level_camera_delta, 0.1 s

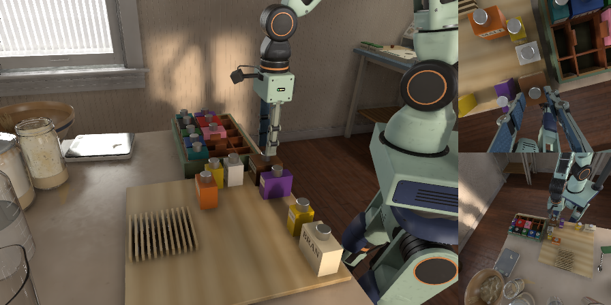R 102 363 698, 0 100 0, -27 0 96, 41. Base. Camera 480, 1 49 87, 100 -2 0

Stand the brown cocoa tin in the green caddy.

R500515501500500500500 B500500500
